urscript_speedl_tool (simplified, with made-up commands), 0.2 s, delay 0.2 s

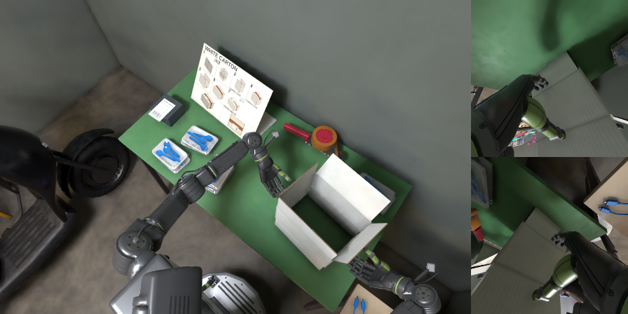R 341 1130 201, -71 -1 70, -5 100 -3, 96, tips 15 -19 119, 21 113 120, 4 112 122, -13 114 117, -28 110 98. L 119 1142 455, 62 -2 -78, 6 -100 7, 96, tips 15 13 122, 21 -108 121, 4 -110 121, -12 -111 118, -28 -107 100. Base. Camera 1311, -6 89 46, 100 7 0

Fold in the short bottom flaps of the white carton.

right: speedl(in_tool([-0.043, -0.144, -0.014, 0.07, -0.62, -1.02]), a=5)
right: rq_move(0)
right: set_thumb([0.000, 0.000, 0.000])
right: set_index([0.000, 0.000, 0.000])
right: set_middle([0.000, 0.000, 0.000])
right: set_ring([0.000, 0.000, 0.000])
right: set_little([0.000, 0.000, 0.000])
left: speedl(in_tool([-0.015, 0.026, -0.017, -0.15, -0.61, 0.97]), a=5)
left: rq_move(0)
left: set_thumb([0.016, 0.000, -0.001])
left: set_index([0.000, 0.000, 0.000])
left: set_middle([0.000, 0.000, 0.000])
left: set_ring([0.000, 0.000, 0.000])
left: set_little([0.000, 0.000, 0.000])
set_base([0.000, 0.000, 0.00])
